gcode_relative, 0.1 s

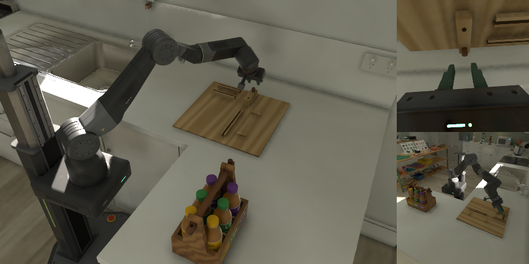R 518 663 1015, 3 59 -80, -100 6 0, 32. Camera 827 -724 1924, -29 70 -65, 92 39 0

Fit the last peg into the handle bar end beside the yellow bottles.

G91 G1 X-1.1 Y6.4 Z-3.3
